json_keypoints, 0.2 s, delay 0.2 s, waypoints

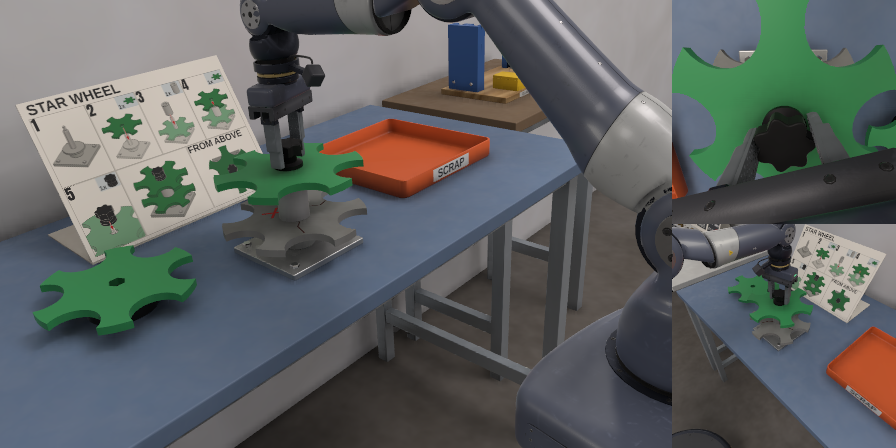R 662 122 171, -1 0 -100, -42 91 1, 51. Base. Camera -202 621 519, 75 -50 -43, -59 -80 -9
{"arm": {"points": [662.8, 121.9, 291.3, 676.8, 89.9, 171.0, 646.8, 154.6, 171.5]}, "base": [0.0, 0.0, 0.000]}

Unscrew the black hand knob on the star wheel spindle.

{"arm": {"points": [662.4, 121.3, 291.9, 690.6, 111.2, 171.7, 632.7, 132.5, 172.2]}, "base": [-0.1, 0.0, 0.000]}
